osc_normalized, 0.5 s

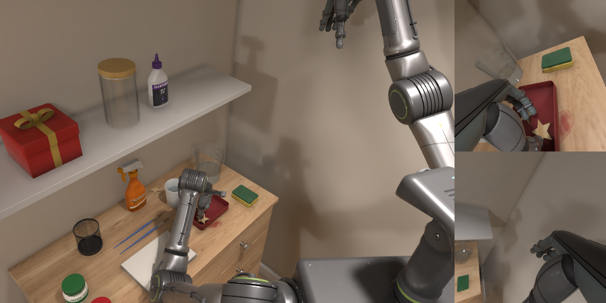R 710 -12 1571, 0 0 -100, 100 0 0, 114, tips 18 -13 147, 25 124 148, 5 125 149, -15 125 145, -33 123 122. L 677 324 902, -8 2 -100, -97 24 8, 39, tips 18 -27 148, 28 -84 149, 7 -84 149, -12 -48 79, -26 -46 71. Camera -246 383 1885, 79 -11 -60, -8 -99 8

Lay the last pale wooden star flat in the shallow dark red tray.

[0.002, -0.001, -0.001, 0.000, 0.000, 0.000, -1.00, 0.000, 0.000, 0.000, 0.000, 0.000, 0.000, 0.000, 0.000, 0.000, 0.000, 0.000, 0.000, 0.000, 0.000, 0.000, 0.329, 0.017, 0.215, 0.005, -0.100, 0.518, 0.31, 0.000, 0.000, 0.000, 0.000, 0.000, 0.000, 0.000, 0.000, 0.000, 0.000, 0.000, 0.000, 0.000, 0.000, 0.000]
